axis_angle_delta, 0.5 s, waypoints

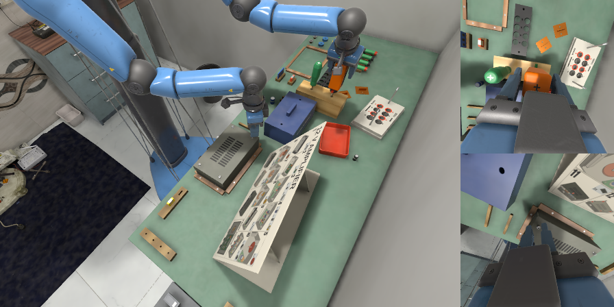R 484 44 107, 1 0 -100, 65 -76 1, 19. L 634 381 190, 1 37 -93, 100 -1 0, 62. Base. Camera 782 -399 780, -39 39 -83, 80 59 -9

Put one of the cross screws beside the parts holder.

right position: 0.0 0.0 0.0
left position: 0.0 0.0 7.5; rotation: 0.58 0.81 -0.02 0.1
base: 0.0 0.0 0.0
